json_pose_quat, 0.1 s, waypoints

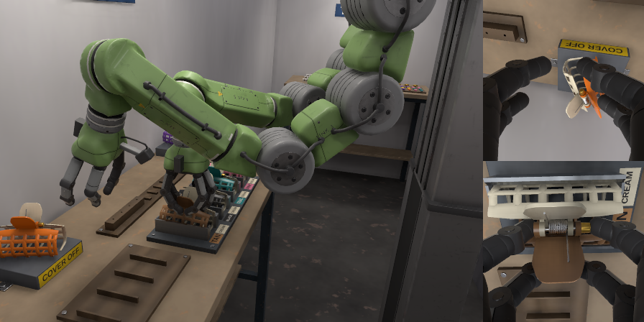R 430 169 926, 0 0 -100, -100 0 0, 42, tips 18 -29 147, 18 29 146, -18 9 142, -18 -9 142. L 547 332 1019, 35 -16 -92, 0 98 -17, 20, tips 19 18 147, 18 -18 147, -18 -40 147, -18 41 147. Base. Camera 127 899 1333, 23 -91 -35, -96 -26 4
{"right": {"position": [0.430, 0.169, 0.926], "rotation": [0.001, -0.708, 0.706, 0.002], "gripper": 0.042, "thumb": [0.018, -0.029, 0.147], "index": [0.018, 0.029, 0.146], "middle": [-0.018, 0.009, 0.142], "ring": [-0.018, -0.009, 0.142]}, "left": {"position": [0.547, 0.332, 1.019], "rotation": [0.176, -0.017, 0.981, -0.086], "gripper": 0.020, "thumb": [0.019, 0.018, 0.147], "index": [0.018, -0.018, 0.147], "middle": [-0.018, -0.040, 0.147], "ring": [-0.018, 0.041, 0.147]}, "base": [0.000, 0.000, 0.000]}

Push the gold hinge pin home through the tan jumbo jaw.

{"right": {"position": [0.433, 0.169, 0.925], "rotation": [0.003, -0.708, 0.706, -0.001], "gripper": 0.028, "thumb": [0.018, -0.024, 0.145], "index": [0.018, 0.025, 0.145], "middle": [-0.018, 0.020, 0.145], "ring": [-0.018, -0.020, 0.145]}, "left": {"position": [0.547, 0.332, 1.020], "thumb": [0.018, 0.018, 0.147]}}
